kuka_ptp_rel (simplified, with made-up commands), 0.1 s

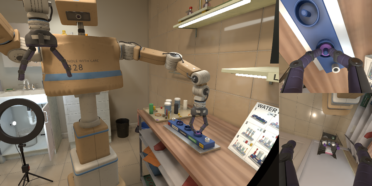R joints 134 28 -94 120 -84 42 93, 293 -187 1240, 0 0 -100, 0 100 0, 126, tips 0 -74 146, 0 74 147. L joints 74 48 -103 49 -63 8 -27, 412 513 880, 0 0 -100, 52 85 0, 13, tips 0 14 146, 0 -15 147. Torso joints 625. Base. Camera 926 -181 1286, -84 50 -22, 52 86 -2

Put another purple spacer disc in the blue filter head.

L: GRIP(23.5)
L: SET_thumb({thumb_x 0.0, thumb_y 3.3, thumb_z 0.4})
L: SET_index({index_x 0.0, index_y -3.8, index_z 0.8})
